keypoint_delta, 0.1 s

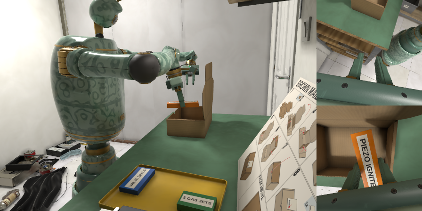R 93 218 935, 22 98 -2, -10 0 -100, 38. L 190 190 1374, -13 74 -65, -98 -1 19, 27. Base. Camera 349, -1 23 97, 100 6 0

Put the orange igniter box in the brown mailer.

R522501546507499484495500506 L500500500499500500499499500 B500500500
